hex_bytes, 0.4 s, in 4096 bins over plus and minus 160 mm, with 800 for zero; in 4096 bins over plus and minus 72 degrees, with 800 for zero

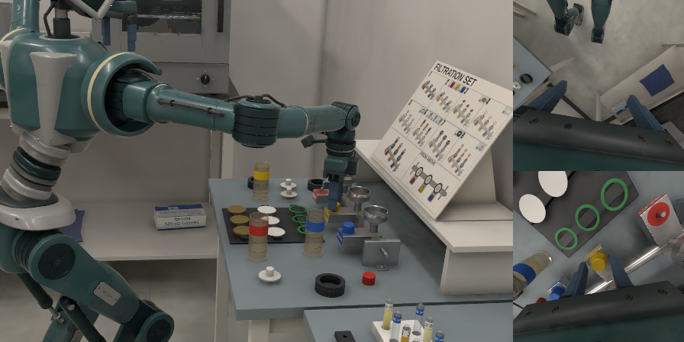R 215 556 1385, 0 100 0, 33 0 94, 40. L -375 272 1789, 0 100 0, -72 0 69, 110. Base. Camera 1391, 2 33 94, 100 -5 0

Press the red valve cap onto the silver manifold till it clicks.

7486B84ED7FE7FF82798C800800800800800800000800800800
